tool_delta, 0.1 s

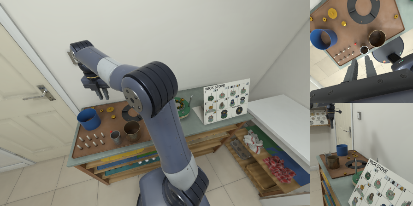R -257 381 419, 1 100 0, 100 -1 0, 21. Base. Head -16 45. Camera 747, 0 71 70, 100 0 0

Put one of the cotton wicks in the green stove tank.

R499498503500500499500 B500500500
